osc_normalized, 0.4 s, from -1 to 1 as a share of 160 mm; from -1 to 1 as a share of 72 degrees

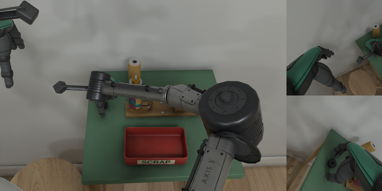R 618 -165 15, 0 -1 -100, 99 -14 0, 57, tips 15 10 124, 24 84 125, 6 81 125, -10 40 65, -21 39 58. L 522 7 295, 0 0 -100, -100 0 0, 96, tips 15 12 123, 21 -106 124, 4 -106 125, -13 -107 122, -28 -104 102. Base. Camera 47 -195 708, 65 -11 -75, -13 -99 3

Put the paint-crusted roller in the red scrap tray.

[-0.007, -0.014, 0.347, 0.000, 0.000, 0.000, -0.12, 0.001, -0.002, 0.000, -0.001, -0.011, 0.006, 0.000, 0.003, 0.000, 0.000, 0.000, 0.000, 0.000, 0.000, 0.000, 0.000, 0.000, 0.000, 0.000, 0.000, 0.000, -1.00, 0.000, 0.000, 0.000, 0.000, 0.000, 0.000, 0.000, 0.000, 0.000, 0.000, 0.000, 0.000, 0.000, 0.000, 0.000, 0.000, 0.000, 0.000]
